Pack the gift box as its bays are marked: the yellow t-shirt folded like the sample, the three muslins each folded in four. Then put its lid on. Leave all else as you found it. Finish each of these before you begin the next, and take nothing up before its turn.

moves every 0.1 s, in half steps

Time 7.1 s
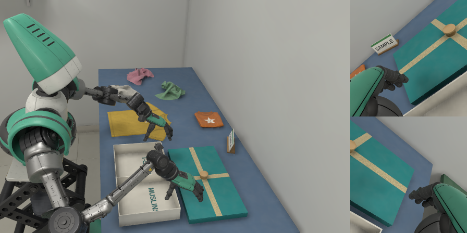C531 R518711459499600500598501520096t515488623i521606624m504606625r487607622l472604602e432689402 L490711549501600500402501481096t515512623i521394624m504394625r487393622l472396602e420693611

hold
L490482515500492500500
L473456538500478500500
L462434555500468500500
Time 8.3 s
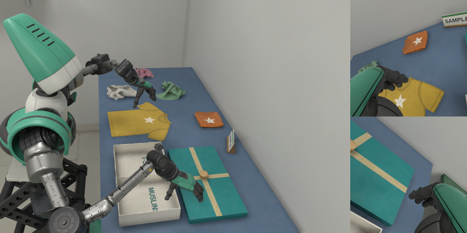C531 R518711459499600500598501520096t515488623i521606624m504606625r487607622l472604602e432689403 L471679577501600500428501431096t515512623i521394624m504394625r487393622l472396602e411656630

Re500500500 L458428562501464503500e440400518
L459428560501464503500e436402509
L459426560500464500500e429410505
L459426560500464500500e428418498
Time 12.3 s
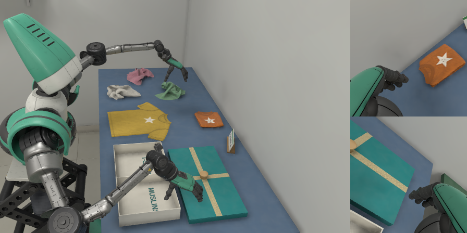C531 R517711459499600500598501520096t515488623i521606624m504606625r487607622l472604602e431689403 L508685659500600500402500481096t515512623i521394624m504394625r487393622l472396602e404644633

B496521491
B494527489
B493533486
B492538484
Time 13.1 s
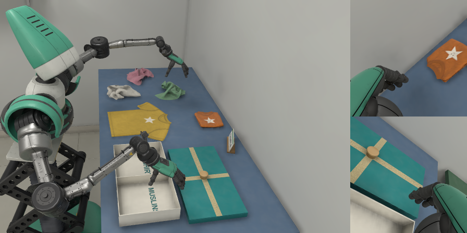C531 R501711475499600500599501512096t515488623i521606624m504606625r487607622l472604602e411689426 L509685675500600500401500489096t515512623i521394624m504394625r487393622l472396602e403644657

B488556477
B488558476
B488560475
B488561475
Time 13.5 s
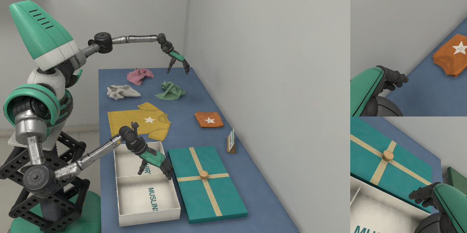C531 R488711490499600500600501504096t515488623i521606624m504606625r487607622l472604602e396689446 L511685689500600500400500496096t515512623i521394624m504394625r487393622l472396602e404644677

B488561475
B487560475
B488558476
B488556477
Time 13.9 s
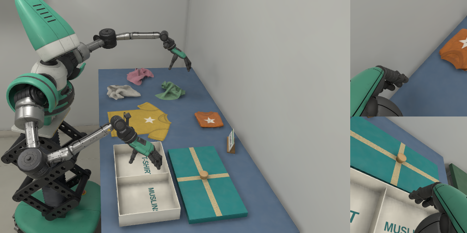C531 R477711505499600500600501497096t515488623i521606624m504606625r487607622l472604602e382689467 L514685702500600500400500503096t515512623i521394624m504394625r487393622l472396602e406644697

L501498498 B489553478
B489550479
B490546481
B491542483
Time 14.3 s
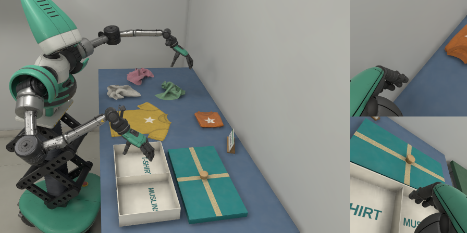C531 R470711517499600500600501492096t515488623i521606624m504606625r487607622l472604602e372689486 L517685712500600500400500508096t515512623i521394624m504394625r487393622l472396602e409644714

B492538484
B494532486
B495526489
B496520492
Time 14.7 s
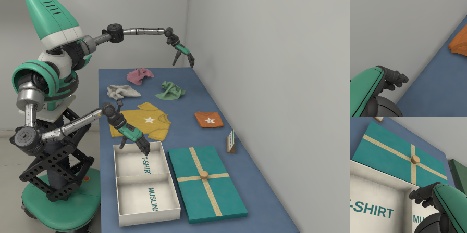C531 R465711526499600500599501488096t515488623i521606624m504606625r487607622l472604602e366689499 L520685719500600500401500513096t515512623i521394624m504394625r487393622l472396602e412644725

B496514495
B498508497
hold
hold
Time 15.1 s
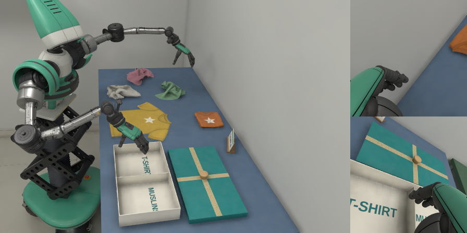C531 R463711528499600500599500487096t515488623i521606624m504606625r487607622l472604602e364689503 L520685721500600500401500513096t515512623i521394624m504394625r487393622l472396602e413644729

hold
hold
hold
hold
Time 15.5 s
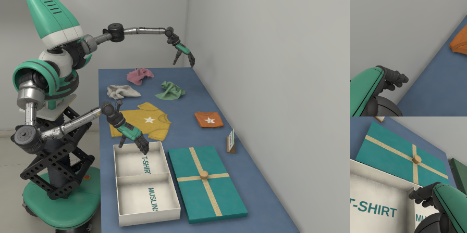C531 R464711528499600500599501487096t515488623i521606624m504606625r487607622l472604602e364689503 L520685720500600500401500513096t515512623i521394624m504394625r487393622l472396602e413644728

hold
hold
R491500518500486500500t500502501i500498501m500497500r500497500l500498501 L494506477500508500500t500498501i500502501m500503500r500503500l500502501
R481502540500472500500t500508501i500492501m500492500r500492500l500494503 L489514456500516500500t500492501i500508501m500508500r500508500l500506503
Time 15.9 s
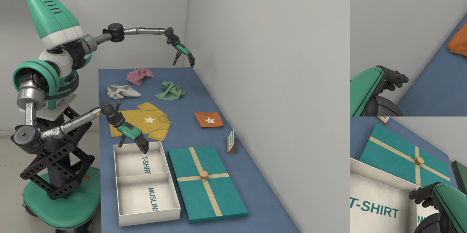C531 R463711530499600500600501493096t515489623i521604625m504605625r487605622l472603603e364689503 L519686717500600500401500517096t515511623i521396625m504395625r488395622l472397603e413644729

R475502550500466500500t500511501i500489501m500488500r500488500l500492504 L484518444500520500500t500489501i500511501m500512500r500512500l500508504
R475504550500466500500t500512500i500487500m500488500r500488500 L483518446500522500500t500488500i500513500m500512500r500512500
R476502549500464500500t500512500i500489500m500488500r500488500l501495502 L484520444500522500500t500488500i500511500m500512500r500512500l500504502
R476504549500464500500t500513500i500488500m500488500r500488500l501493503 L487520443500520500500t500487500i500512500m500512500r500512500l501507503
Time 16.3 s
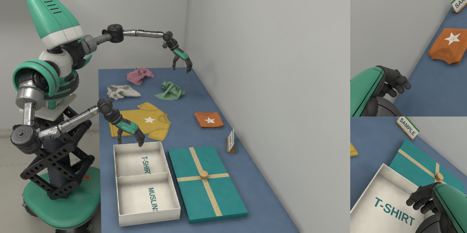C531 R458711539500600500599501514073t515502624i521590625m504591625r488591622l472596606e361689502 L517689708500600500404500529073t515498624i521410625m504409625r488408622l472404606e412646730

R478502550500466500500t500513500i500488500m500488500r500488500l500489503 L487518443500520500500t500487500i500512500m500512500r500512500l501512503
R478504550502466501500t500505500i500498500m500499500r500495500l500490502 L484518444499520502500t500495500i500502500m500501500r500506500e500498500
R478502550502464501500t501518498i500492499m500496499r500495500l500491500 L484520444499522502500t501482498i500508499m500504499r500505500l500509500
R476504549500464500500t500502500i500497500m500496500r500497500l500498500 L486518445498522499500t500498500i500503500m500504500r500503500l500501500
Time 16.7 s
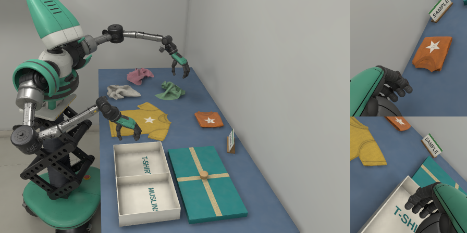C531 R453712550499600500591501541046t515519624i521579625m504582625r488580622l473582609e361690502 L514694695500600500411500545046t516481624i521421625m504418625r488420622l473418609e412646730

R476502549500466500500t500508499i500494499m500495499l500497500 L487518443498520499500t500492500i500506500m500505500l500503500
R475502550500466500500t501520496i500487498m500491499 L484520444500520500500t501480495i500513498m500509499
R476502549502466501500t500497500i500501500m500499500 L484518444500520500500t499503500i500499500m500501500
R476504549502464501500i500504501 L486518445500520500500
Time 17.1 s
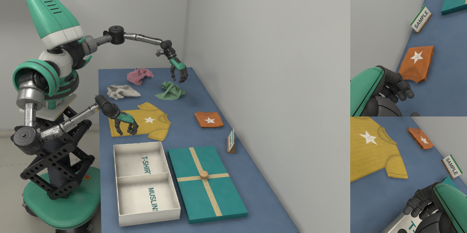C531 R449713559500600500581500559027t516531622i521570624m504575624r488579622l472581609e362691503 L511697685500600500417500555026t516469622i521430624m504425624r488421622l473419609e413648729

R478502550500464500500t499485502m500503501 L486518445500520500500i500492501
R478502550500466500500 L487518443500522500500e515498485
R477502551500466500500 L486518445499522502500
R476504549500466500500 L486518445499520502500
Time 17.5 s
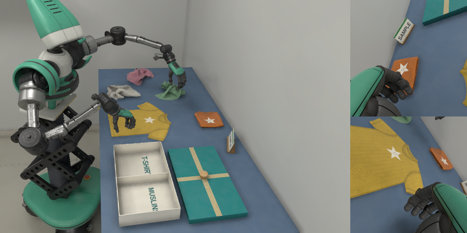C531 R445713569500600500564500577047t515516624i521577625m504578625r488579622l472580609e366693506 L508701674500600500426500567046t514484624i521422625m504422625r488422622l473420609e416648726

R476504549500464500500 L484520444500520500500
R476502549502466501500 L484518444498520499500
R475502550502466501500 L484518444498522499500
R475504550500466500500 L486520445500520500500
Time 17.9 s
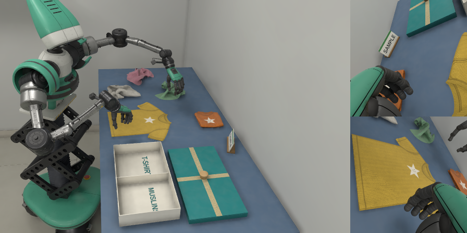C531 R439714581500600500540500592047t515516624i521577625m504578625r488579622l472580609e370696509 L505705661500600500438500578046t514484624i521422625m504422625r488422622l473420609e419650723

R478502550500464500500 L486518445500520500500
R478502550500464500500 L487518443500520500500
R476502549500466500500 L484518444500522500500e517506477
R476504549500466500500 L484518444500522500500e519504474
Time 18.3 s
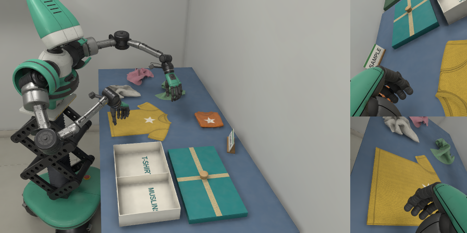C531 R435715591500600499516501599047t515516624i521577625m504578625r488579622l472580609e377699514 L502709650500600501450500587046t514484624i521422625m504422625r488422622l473420609e423652718

R476504549501466503500 L484518444500520500500e519504472
R478502550502466501500 L486520445500520500500
R478502550500466500500 L486520445500520500500
R476502549500464500500 L486518445498520499500
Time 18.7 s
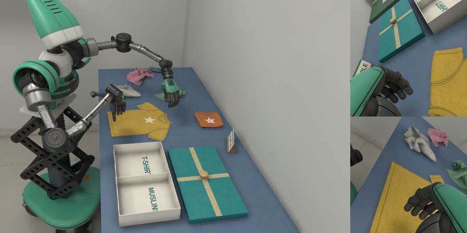C531 R431715599500600500495500600047t515516624i521577625m504578625r488579622l472580609e384701520 L500713640500600501461499592046t514484624i521422625m504422625r488422622l473420609e427654713

R475502550500464500500 L484518444497520501500
R477502547500468500500 L487516448499520502500
R486502531500480500500 L491510466500512500500
L496504486
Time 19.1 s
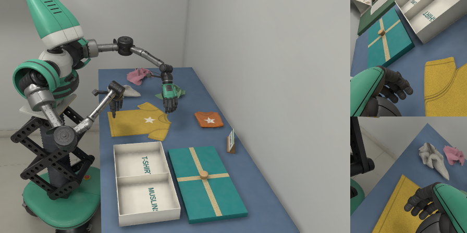C531 R427716608500600499473501596047t515516624i521577625m504578625r488579622l472580609e390703527 L497716630500600500473500596046t514484624i521422625m504422625r488422622l473420609e430657706

hold
L499498502500500500500
hold
R498518499 L502520496
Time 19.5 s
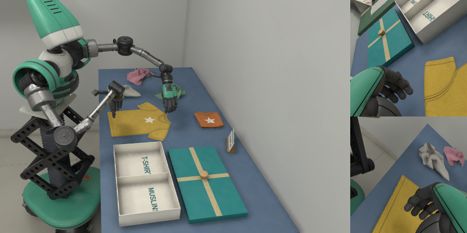C531 R426716608500600500474500596047t515516624i521577625m504578625r488579622l472580609e390703527 L497716630500600500473500596046t514484624i521422625m504422625r488422622l473420609e430657707

R499554497 L505554491e509518482
R498582495 L507582488e511532474
R498592495502500501500 L508592484500502500500e510542469
R498578495 L507578488
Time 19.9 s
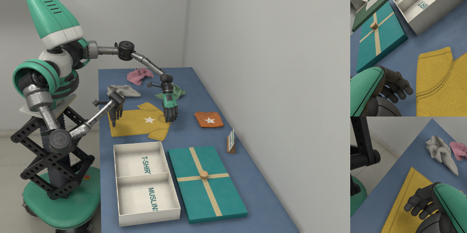C531 R426732608499600500474499596047t515516624i521577625m504578625r488578622l472580609e384706526 L499732627500600500474500597046t514484624i521422625m504422625r488422622l473420609e431663702

R496552498 L501552494
R498530499 L500528500
R500522500 L499520502
R500518500 L500516500
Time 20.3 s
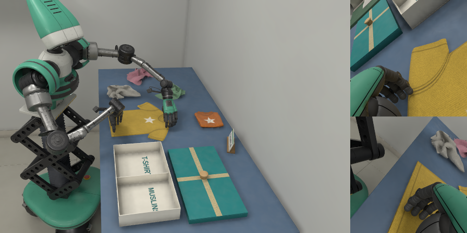C531 R426739607500600501474499596047t515516624i521577625m504578625r488578622l472580609e381708525 L499739627500600500474500597046t514484624i521422625m504422625r488422622l473420609e432667700

L501508498
hold
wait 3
L499500502
R500502500 L499502502
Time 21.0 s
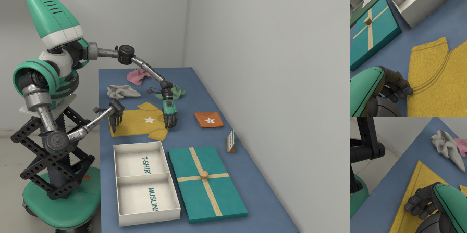C531 R426739607500600501474499596047t515516624i521577625m504578625r488578622l472580609e380709525 L499739627500600500474500597046t514484624i521422625m504422625r488422622l473420609e432668699

R500504500 L500506500
R500506500 L500506500
R500506500 L498506499
hold
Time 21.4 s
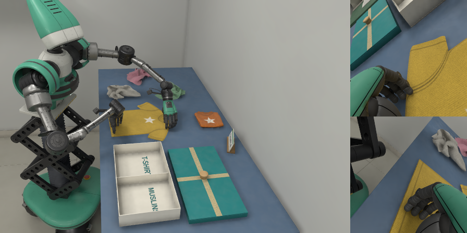C531 R426741607500600501474499596047t515516624i521577625m504578625r488578622l472580609e380709525 L499740627500600500474500597046t514484624i521422625m504422625r488422622l473420609e432669699

hold
hold
R500500500t500505500i500495500m500495500r500495500l500496500 L500502500t501495500i500505500m500505500r500505500l500504500
R500502500 L500504500
R500506500t500505500i500495500m500495500r500495500l500496500 Lr500505500
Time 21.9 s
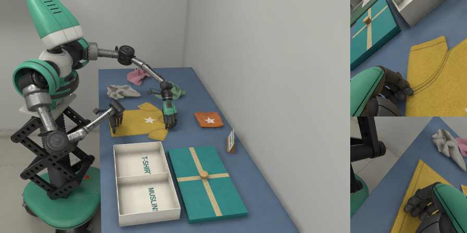C531 R426741607500600501474499596040t515519624i521574625m504574625r488575622l472577609e380709525 L499741627500600500474500597040t515481624i521425625m504426625r488425622l473423609e432669699

R500506500t500504500i500495500m500495500r500495500l500495500 L500506500t500496500i500505500m500505500r500505500l500504500
R500506500t500504500i500495500m500495500r500495500 Lr500505500
R500508500i500495500m500495500r500495500l500495500 Lt500497500i500505500m500505500r500505500l500504500
Rt500504500i500495500m500495500r500495500l500495500 L499508502t500496500i500505500m500505500r500505500l500504500
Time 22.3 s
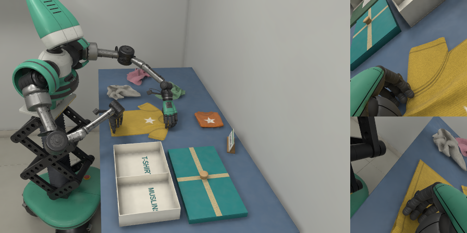C531 R426741607500600501474499596031t515522624i521569625m504569625r488569622l472572609e380709526 L499741627500600500474500597033t515478624i521430625m504431625r488431622l473427609e432669699

R500506500t500504500i500495500m500495500r500495500l500495500 Li500505500m500505500r500505500l500504500
Rt500504500i500495500m500495500r500495500l500495500 Lt500496500i500505500m500505500r500505500l500505500
Rt500505500i500495500m500495500r500495500l500495500 Lt500496500i500505500m500505500r500505500l500505500
R501506498t500505500i500495500m500495500r500495500l500495500 Lt500496500i500505500m500505500r500505500l500505500
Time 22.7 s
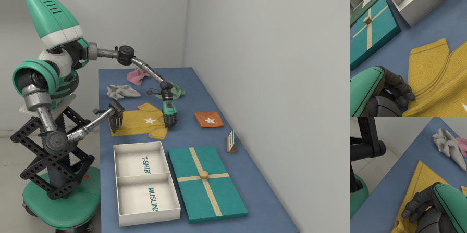C531 R426741608500600501474499596022t515526624i521563625m504563625r488563622l472566609e380709526 L499741627500600500474500597024t515475624i521436625m504437625r488437622l473432609e432669699

Rt500505500i500495500m500495500r500495500l500494500 Lt500495500i500505500m500505500r500505500l500505500
R501504498t501505500i500495500m500495500r500494500l500494500 Lt500495500i500505500m500505500r500505500l500505500
Rt501505500i500495500m500495500r500494500l500494500 L500506500t500495500i500505500m500505500r500505500l500506500
R501506498t501505500i500495500m500495500r500494500l501494500 Lt500495500i500505500m500505500r500505500l500506500
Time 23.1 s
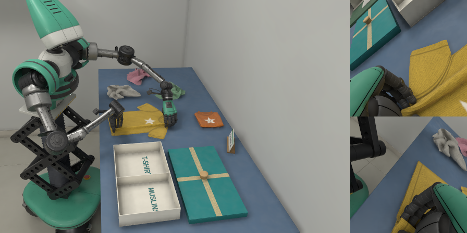C531 R426741607500600501474499596011t515531625i521557626m504557625r488556622l472559609e380709526 L499741627500600500474500597014t515471624i521442625m504443625r488443622l473439609e432669699

Rt500505500i500494500m500495500r500494500l501494500 Lt500495500i500505500m500505500r500505500l500506500
Rt500506500i500494500m500495500r500494500l500494500 L498508499t500494500i500505500m500505500r500506500l500506500
Rt500506500i500494499m500495500r500494500l500494500 Lt500494500i500505500m500505500r500506500l500506500
Rt500507500i500494499m500494500 Lt500494500i500505500m500505500r500505500l500506500
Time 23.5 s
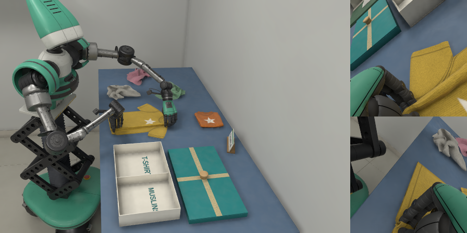C531 R426741607500600501474499596002t515534625i521551626m504552626r487549622l472551610e380709526 L499741627500600500474500597003t515466625i521447626m504448626r488450622l472446610e432669699

R500506500t500505499i500497499m500499499 Lt500493500i500505499m500505500l500505500
Rt502521493i499488496m500494497 L500508500t501490497i500505498m500503498
R501506498t504536483i498481491m501490494 Lt503473489i499514494m501508495
Rt507546475i497475487m501486493 Lt505459479i497522490m501513493
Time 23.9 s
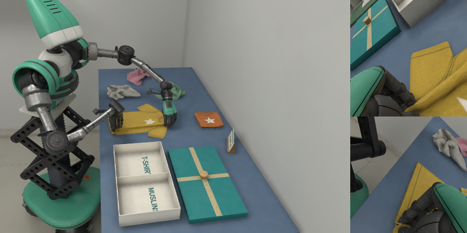C531 R426741607500600501474499596000t515536625i522550626m503551626r488547622l472549610e380709526 L499741627500600500474500597000t515464625i522449626m504450626r488453622l472451610e432669699

L499506502t506456476i496524488m501515493
Ri497475487
R500506500t506544475 Lm500514492
L502508501
Li496525487
